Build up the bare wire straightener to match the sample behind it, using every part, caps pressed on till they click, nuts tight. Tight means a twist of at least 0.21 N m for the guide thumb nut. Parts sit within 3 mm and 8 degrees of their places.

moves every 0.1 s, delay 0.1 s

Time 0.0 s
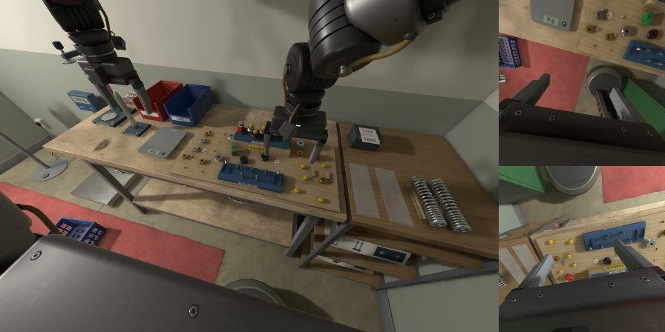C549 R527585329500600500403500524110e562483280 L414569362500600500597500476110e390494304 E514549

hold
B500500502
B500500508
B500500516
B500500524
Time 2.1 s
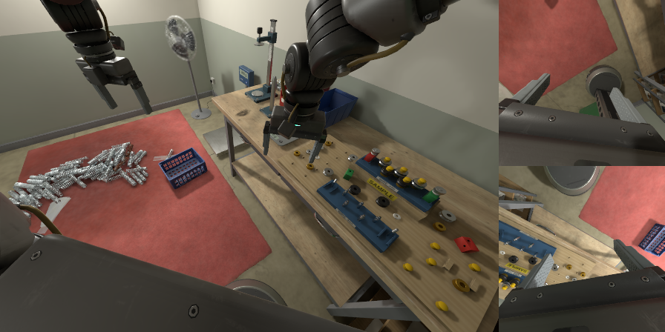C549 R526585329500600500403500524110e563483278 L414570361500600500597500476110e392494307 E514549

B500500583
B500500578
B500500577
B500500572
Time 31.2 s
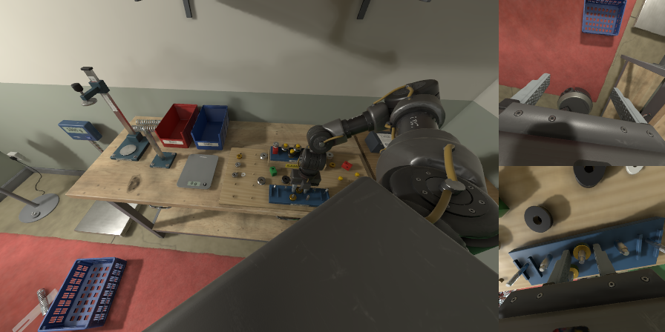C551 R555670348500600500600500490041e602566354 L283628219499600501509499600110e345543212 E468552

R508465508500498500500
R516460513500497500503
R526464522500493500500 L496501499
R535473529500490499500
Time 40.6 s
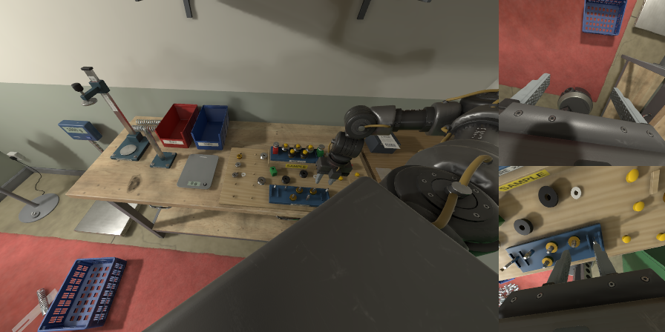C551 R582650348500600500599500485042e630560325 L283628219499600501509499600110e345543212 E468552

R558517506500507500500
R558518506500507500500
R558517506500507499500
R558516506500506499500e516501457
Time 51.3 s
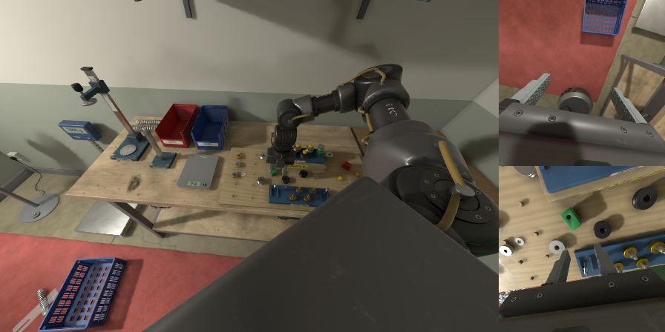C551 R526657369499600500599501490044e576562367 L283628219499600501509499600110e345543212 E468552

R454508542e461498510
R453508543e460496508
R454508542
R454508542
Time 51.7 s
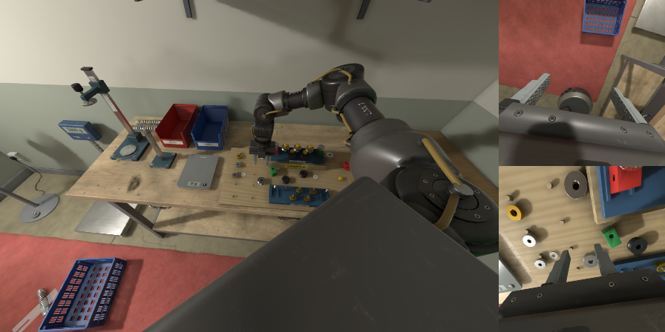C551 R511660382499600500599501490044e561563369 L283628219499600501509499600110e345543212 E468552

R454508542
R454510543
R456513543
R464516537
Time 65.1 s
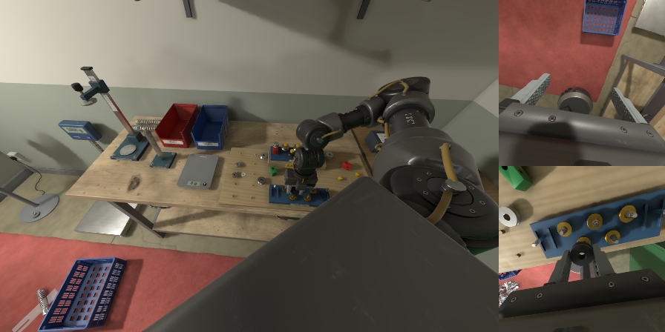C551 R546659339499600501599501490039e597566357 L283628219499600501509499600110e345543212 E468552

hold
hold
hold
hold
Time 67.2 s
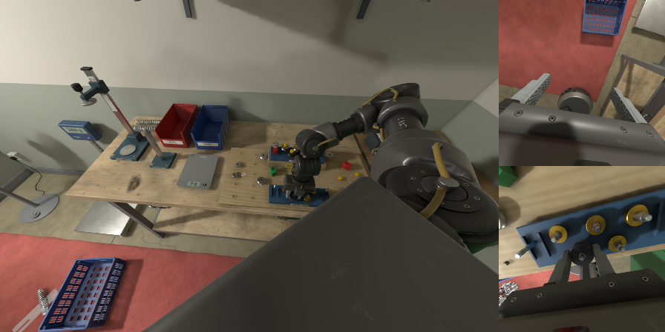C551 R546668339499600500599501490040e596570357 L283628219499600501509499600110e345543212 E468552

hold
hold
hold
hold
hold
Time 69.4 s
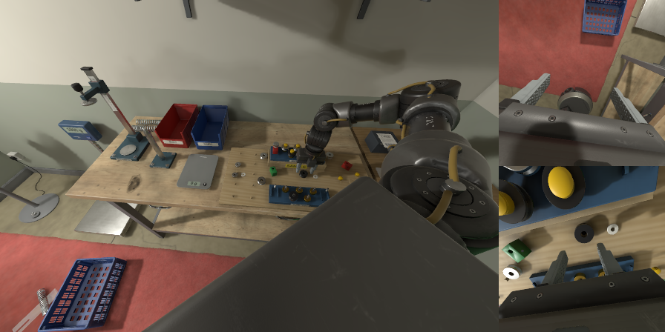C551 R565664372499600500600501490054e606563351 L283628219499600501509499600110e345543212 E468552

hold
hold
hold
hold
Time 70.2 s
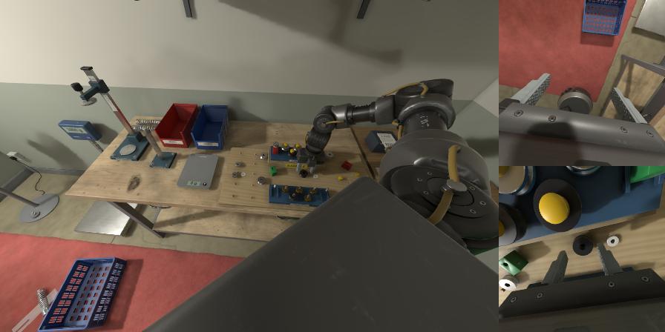C551 R566669374499600501600501490054e605565352 L283628219499600501509499600110e345543212 E468552

R500514501
R500511501
R500507502
hold
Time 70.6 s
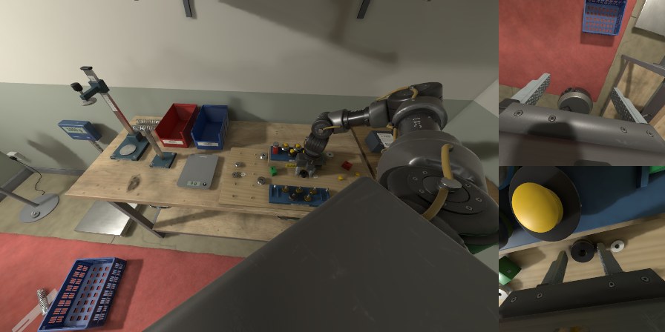C551 R566675374499600500600501490054e603567353 L283628219499600501509499600110e345543212 E468552

hold
R500502502500500500474
hold
hold
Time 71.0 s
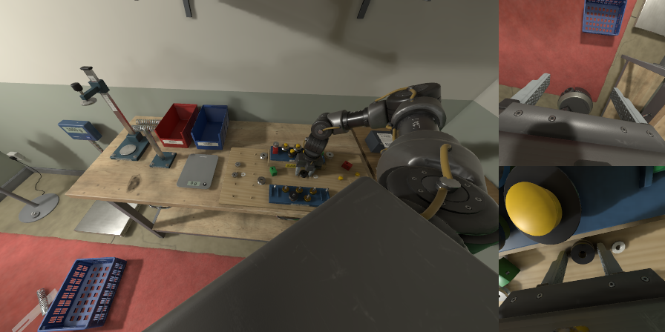C551 R566675374499600501600501490047e603567353 L283628219499600501509499600110e345543212 E468552

R500502501
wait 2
R500490500
R499478496
R497467484
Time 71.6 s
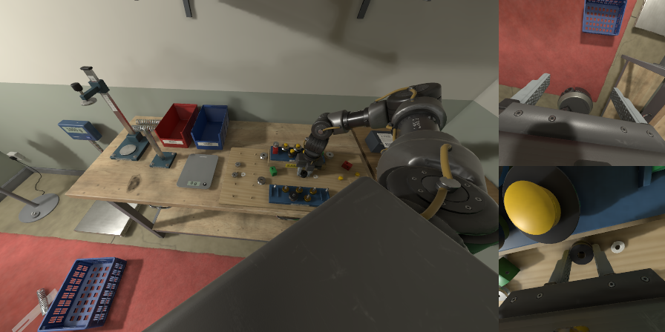C551 R566672374499600501599501490038e605566351 L283628219499600501509499600110e345543212 E468552

R496465469
R494469456
R493476449
R492484445
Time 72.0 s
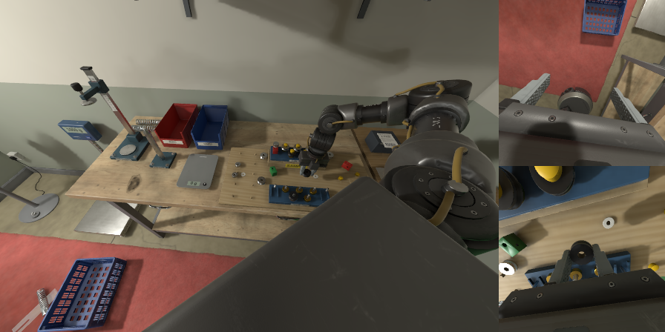C551 R565660361499600501599501490038e613562346 L283627219499600501509499600110e345543212 E468552

R493490446
R494502453
R495511464
R496514479
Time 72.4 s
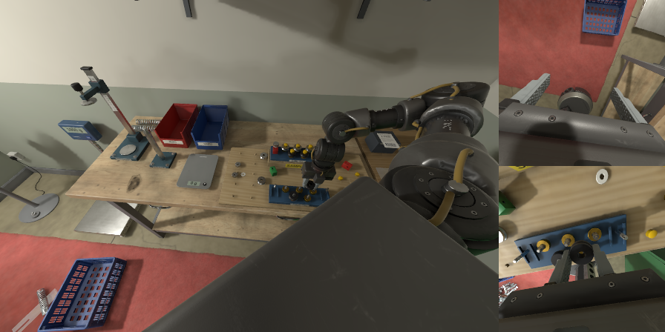C551 R563656343499600501600501490038e615562344 L283628219499600501509499600110e345543212 E468552

R498510493
R500506500
hold
hold
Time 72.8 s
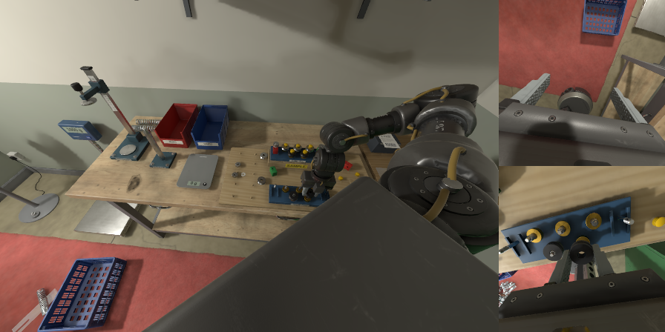C551 R562660337499600501599501490038e614564344 L283627219499600501509499600110e345543212 E468552

hold
hold
R499502501
R500504501
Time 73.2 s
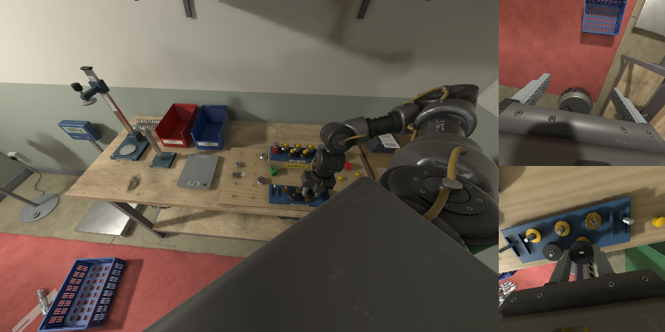C551 R562660338499600501599501490038e614564345 L283628219499600501509499600110e345543212 E468552

R500505500
R500507501e508496492
R499507501
R499507502
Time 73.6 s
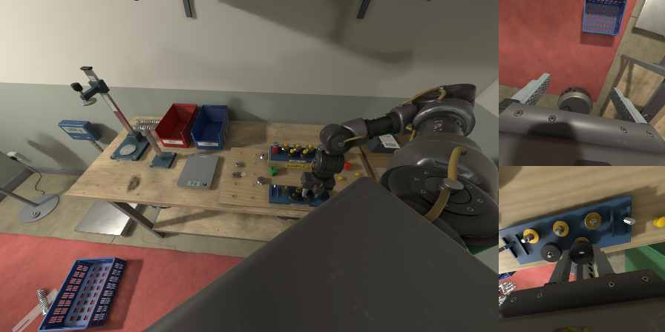C551 R562662337499600501599501490038e613564345 L283627219499600501509499600110e345543212 E468552

R500508501
R500508501
R500508501
R499507501
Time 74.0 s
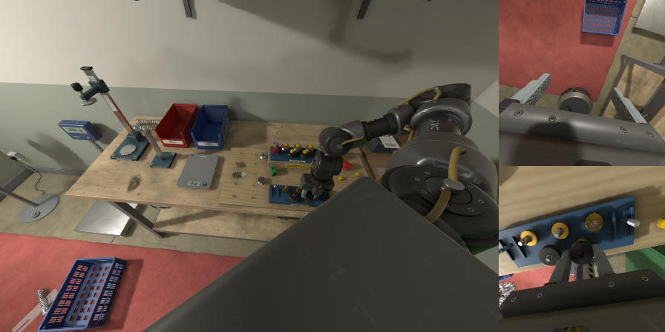C551 R562664337499600501599501490038e612565346 L283628219499600501509499600110e345543212 E468552

R499507501
R499507501
R499508501
R499507501
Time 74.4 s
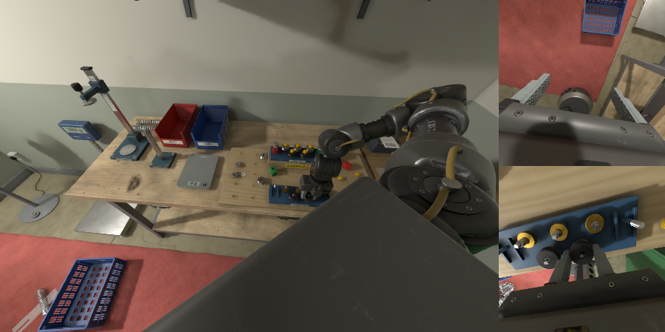C551 R562667337499600501599501490038e611566346 L283628219499600501509499600110e345543212 E468552

R499505501499500500513
hold
hold
R500502501
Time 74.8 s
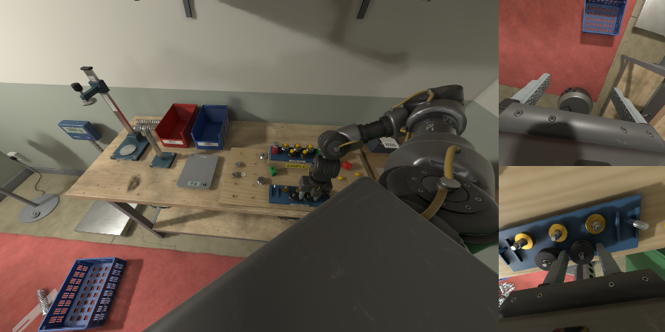C551 R562668337499600500599501490051e611566347 L283628219499600501509499600110e345543212 E468552

hold
hold
hold
R499489501
R496475503
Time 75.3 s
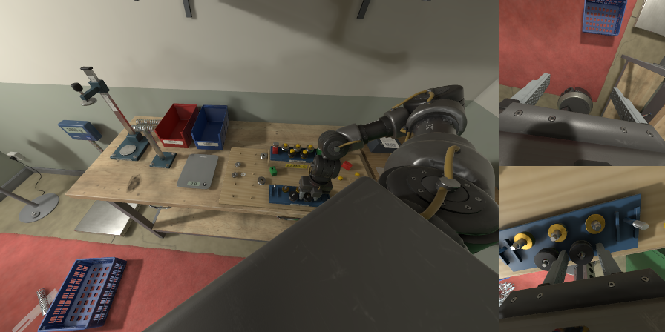C551 R562668337499600500599501490051e611566347 L283628219499600501509499600110e345543212 E468552

R487462508
R477459514500500499503
R463469521
R453485528
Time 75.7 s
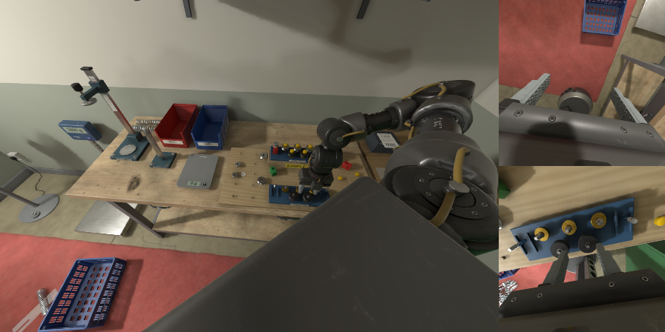C551 R556653341499600500599501490054e607561351 L283627219499600501509499600110e345543212 E468552

R447501532e457496530
R446510532e455499527
R447516531500500500500e454501523
R448519529
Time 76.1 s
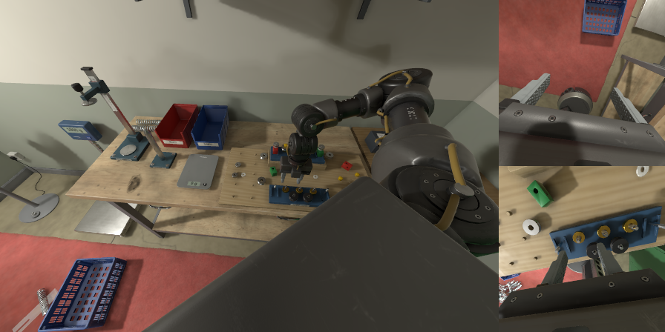C551 R539653350500600500600500490054e592561360 L283628219499600501509499600110e345543212 E468552

R449522529
R451525528
R462527523
R475526516
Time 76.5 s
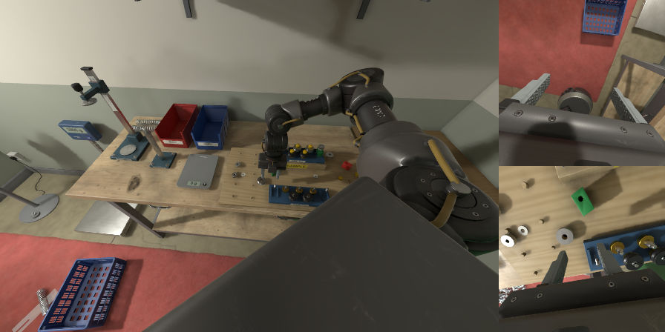C551 R520660361500600500599500490054e571565368 L283628219499600501509499600110e345543212 E468552

R488518508
hold
hold
hold
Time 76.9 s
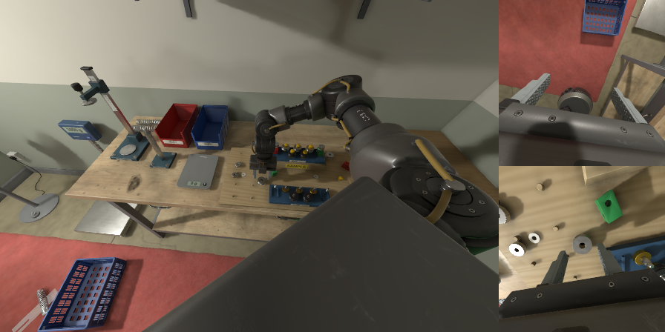C551 R513666364500600500600500490054e564570368 L283628219499600501509499600110e345543212 E468552

R499502502
hold
hold
R499502503
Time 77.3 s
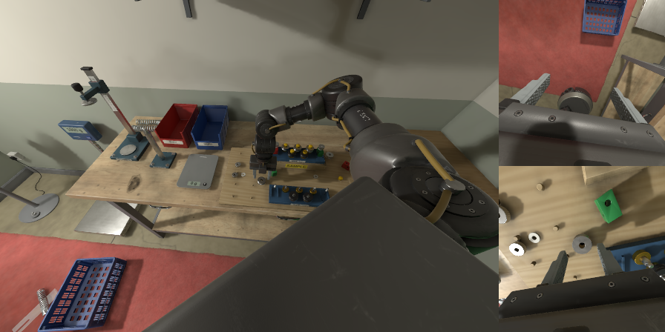C551 R513666364500600500599500490054e564569369 L283628219499600501509499600110e345543212 E468552

hold
hold
hold
R498511502
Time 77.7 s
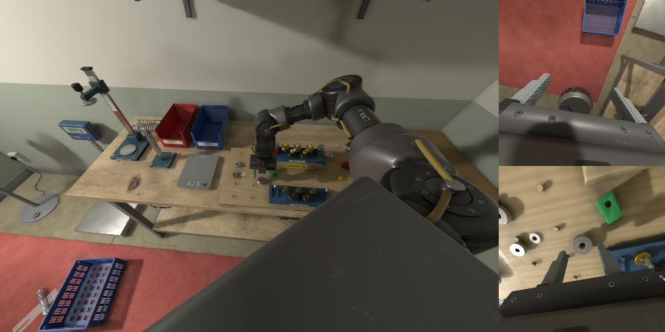C551 R513666365499600500599501490054e564569369 L283628219499600501509499600110e345543212 E468552

R499519502
R499522501
R499519502
R499515502
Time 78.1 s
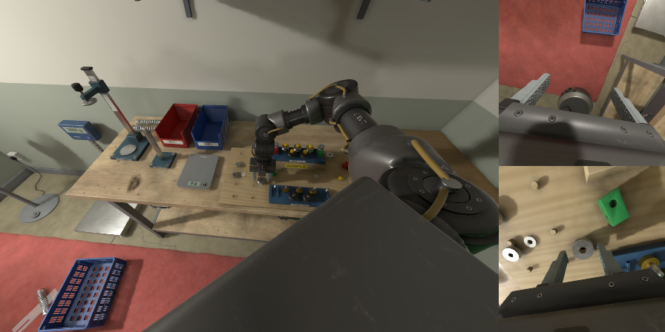C551 R513672365500600500599500490054e563573368 L283628219499600501509499600110e345543212 E468552

R500513502
hold
hold
hold
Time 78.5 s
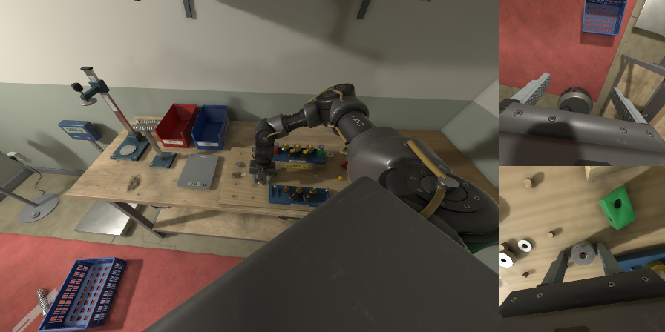C551 R513675365500600500600500490054e562575368 L283628219499600501509499600110e345543212 E468552

R499502502500500500474
hold
hold
hold
hold
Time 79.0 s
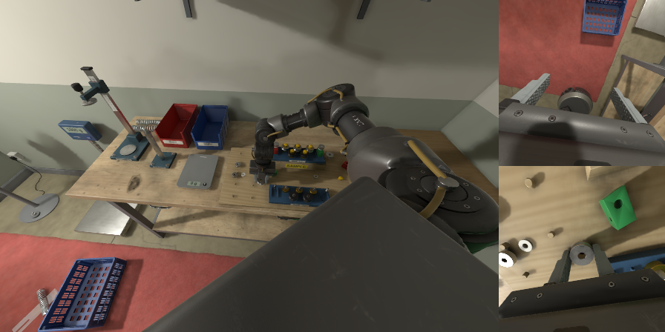C551 R513675365499600501599501490039e562575368 L283628219499600501509499600110e345543212 E468552

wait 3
R500490501e512485501
R501477500
R506461498
R513454494
R526458487
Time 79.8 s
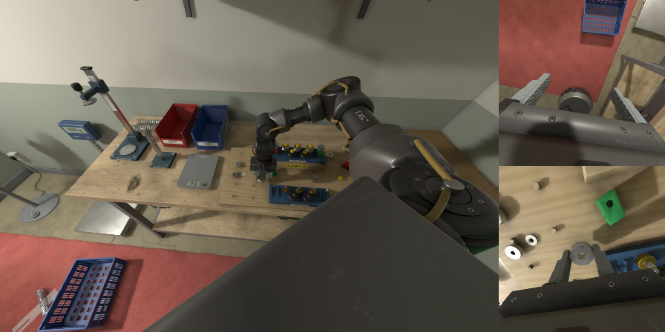C551 R515664364499600501599501490039e567566368 L283628219499600501509499600110e345543212 E468552

R537469480
R546485475
R548499475
R542513478e548501480
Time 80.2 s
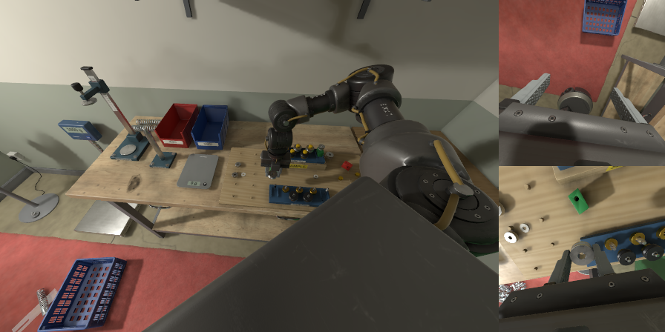C551 R526653357499600501599501490039e579562366 L283628219499600501509499600110e345543212 E468552

R530521484
R515520492
R505513498
R500506501
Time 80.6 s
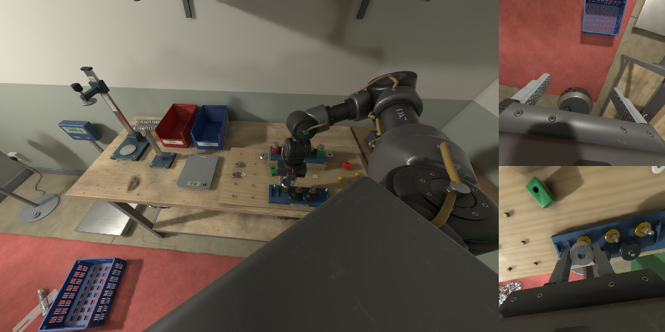C551 R539659350499600500600501490039e590564361 L283627219499600501509499600110e345543212 E468552

hold
hold
hold
hold
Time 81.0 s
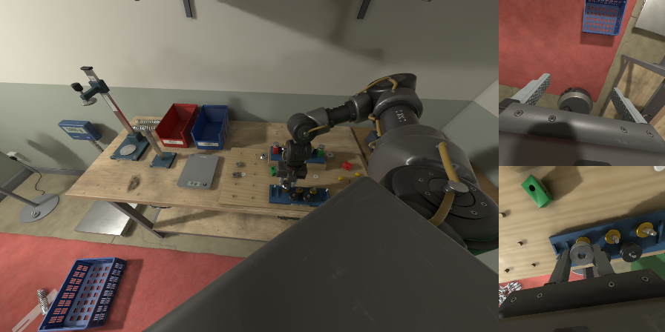C551 R539660350499600501599501490039e591565361 L283628219499600501509499600110e345543212 E468552

hold
hold
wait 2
R501502502
R501504502
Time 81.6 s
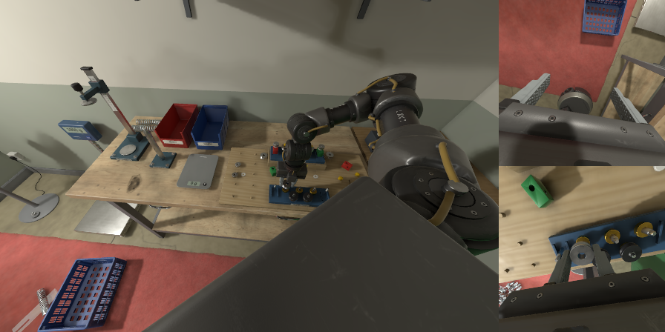C551 R539660350499600501599501490039e591565360 L283628219499600501509499600110e345543212 E468552

R501506502
R500507502
R500507502
R500508501
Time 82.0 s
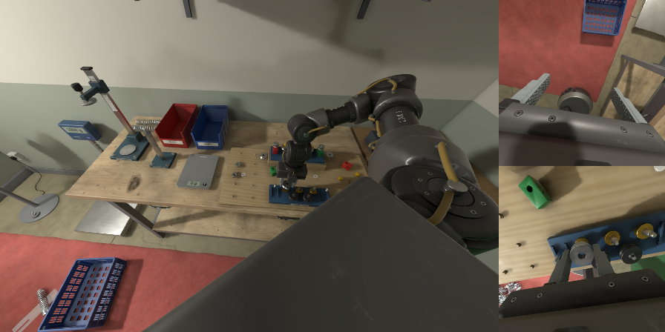C551 R540661350499600501600501490039e591566360 L283628219499600501509499600110e345543212 E468552

R500508501
R500508501
R500508502
R500508502
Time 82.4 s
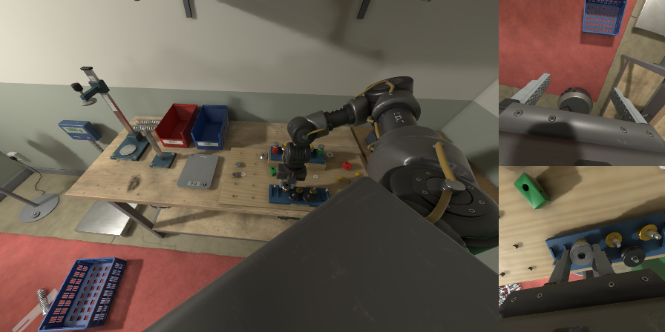C551 R540664350499600501599501490039e591567360 L283628219499600501509499600110e345543212 E468552

R500508501
R499508501
R500508501
R500507501
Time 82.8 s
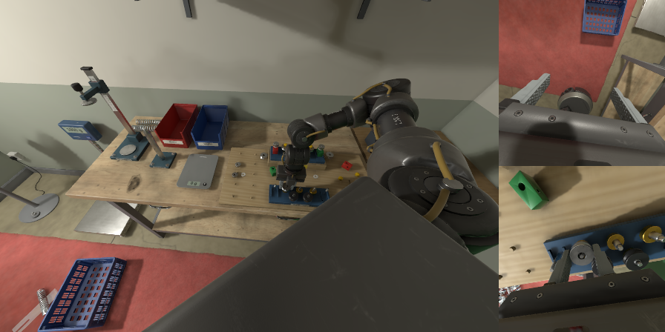C551 R540667350499600501599501490039e590569360 L283628219499600501509499600110e345543212 E468552

R500505501500500500512
hold
hold
hold
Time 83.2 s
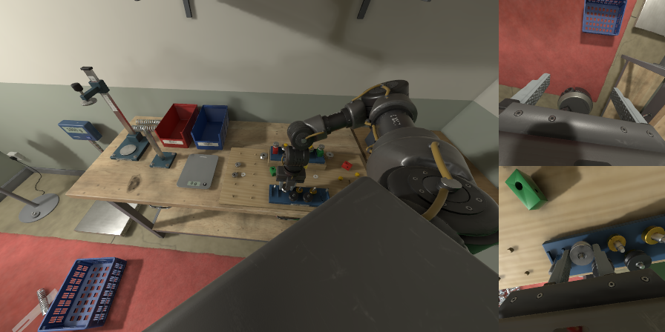C551 R540668350499600501599501490043e590569360 L283628219499600501509499600110e345543212 E468552

hold
R499502502
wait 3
R500491502
R498481505499501500500
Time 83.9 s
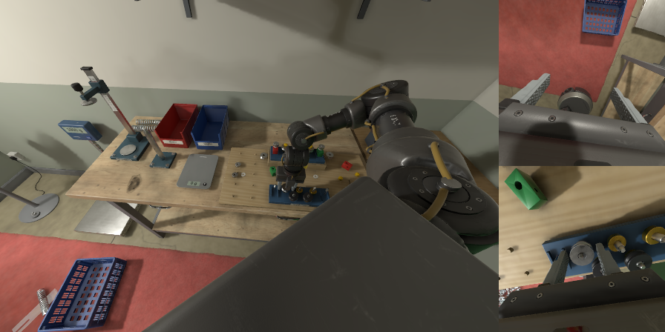C551 R540668350499600501599501490051e590569360 L283628219499600501509499600110e345543212 E468552

R492476518500510500500
R485479532500521499503
R480485543500529499500e493485505
R478492547499533499500e490487506
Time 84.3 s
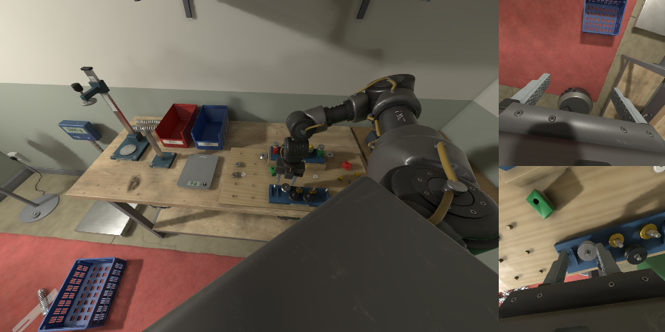C551 R537659355499600501597501478051e589565362 L283628219499600501509499600110e345543212 E468552

R478497548499534500500e487491506
R478498548500534500500
R478499548500534500500
R478500548501534500500
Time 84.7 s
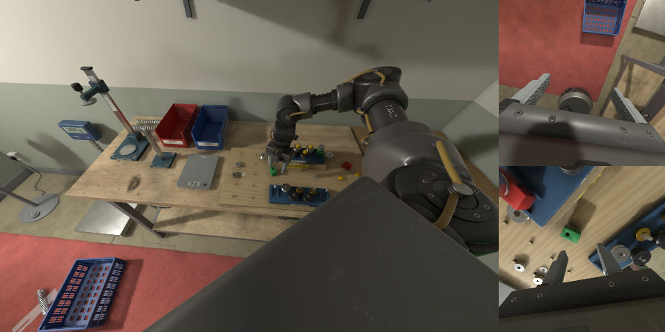C551 R528656375500600500575500433054e577562366 L283628219499600501509499600110e345543212 E468552

R478503548500535500500
R478505549500535499500
R478510548500534499500
R478514546501533500500
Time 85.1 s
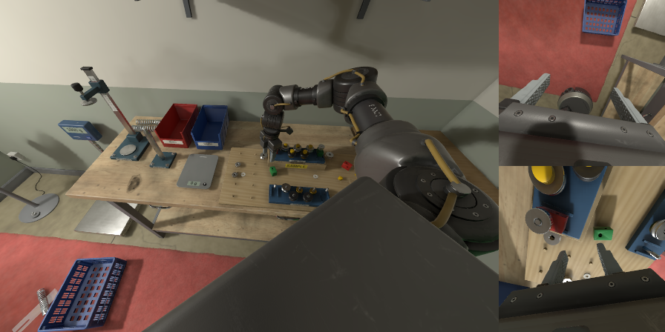C551 R520656393500600500537500407054e563565369 L283628219499600501509499600110e345543212 E468552

R483523538501527500500
R488527528501519500500
R494524516500510499500
R498515509e511499499
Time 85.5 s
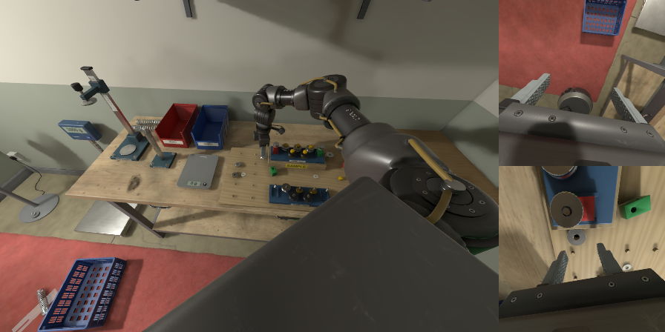C551 R515664405500600500505500400054e550572369 L283628219499600501509499600110e345543212 E468552

R499508504e518492500
hold
hold
R500504504500500500500
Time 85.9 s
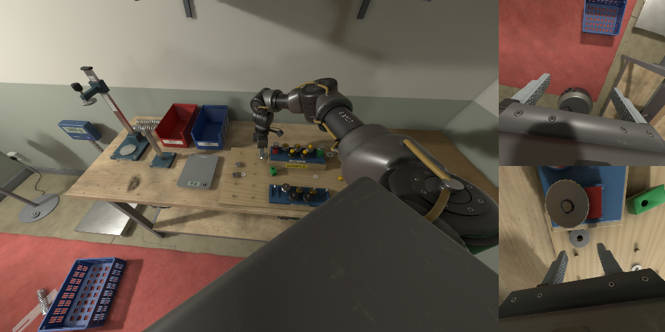C551 R514666405500600501503500400054e549572369 L283628219499600501509499600110e345543212 E468552

hold
hold
R506507503
R511511504
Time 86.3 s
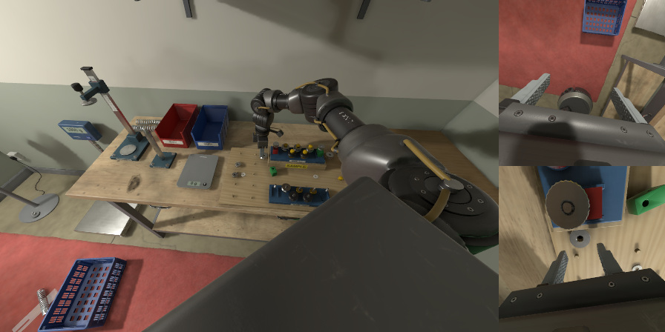C551 R514666405500600501503501400054e549572369 L283628219499600501509499600110e345543212 E468552

R511516504
R506519504
R502519503
R500516504
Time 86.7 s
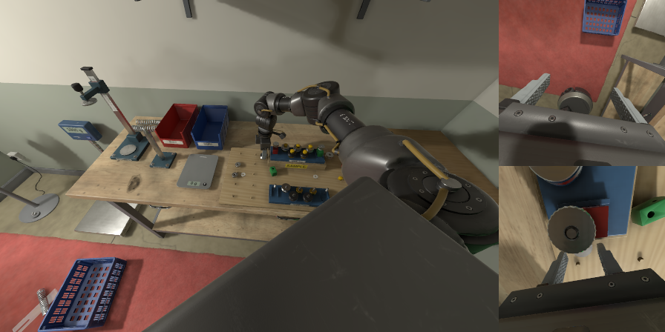C551 R518671406500600501503501400054e550576369 L283628219499600501509499600110e345543212 E468552

R499513504
R499511503
R499508503
hold
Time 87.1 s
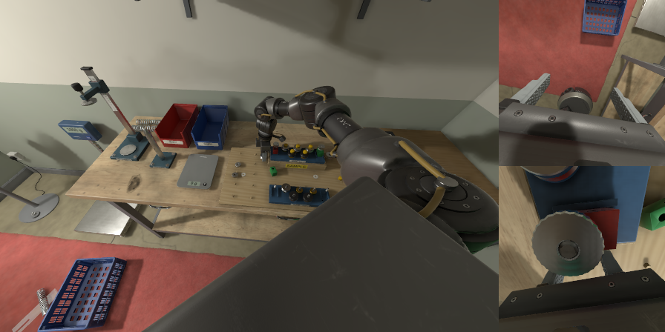C551 R518675406500600501503501400054e549577368 L283628219499600501509499600110e345543212 E468552

hold
R499503504500500500474
hold
hold
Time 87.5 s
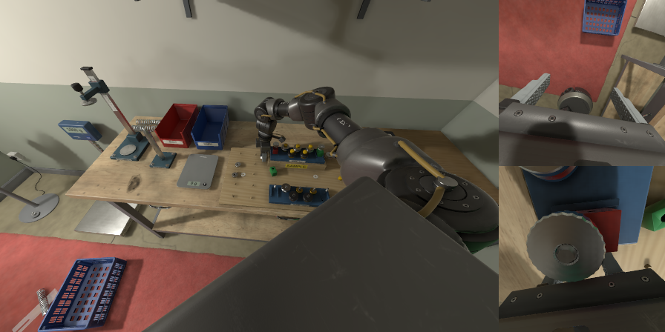C551 R518675406500600501503501400050e549578368 L283628219499600501509499600110e345543212 E468552

hold
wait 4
R499490503
R499475502
R500456502
